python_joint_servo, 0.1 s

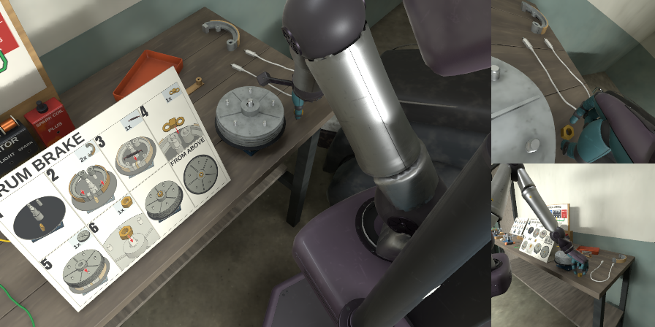R joints -36 35 -42 127 35 -3 9, 475 -63 20, 0 0 -100, 78 -62 0, 19, tips 15 22 124, 15 68 125, 7 45 63, -10 41 57, -22 41 51. Torso joints 637. Base. Camera -120 406 843, 50 -26 -82, -47 -89 0
arm.servo_j([-0.621, 0.609, -0.730, 2.211, 0.609, -0.060, 0.149])
arm.gripper.move(0.019)
arm.move_thumb(0.015, 0.022, 0.124)
arm.move_index(0.015, 0.068, 0.125)
arm.move_middle(0.007, 0.045, 0.063)
arm.move_ring(-0.010, 0.041, 0.057)
arm.move_little(-0.022, 0.041, 0.051)
torso.move(0.637)
base.move(0.000, 0.000, 0.000)

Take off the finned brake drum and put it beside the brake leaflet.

arm.servo_j([-0.576, 0.444, -0.723, 2.233, 0.566, -0.027, 0.112])
arm.gripper.move(0.041)
arm.move_thumb(0.015, 0.008, 0.124)
arm.move_index(0.014, 0.086, 0.125)
arm.move_middle(0.006, 0.044, 0.072)
arm.move_ring(-0.010, 0.040, 0.062)
arm.move_little(-0.022, 0.039, 0.056)
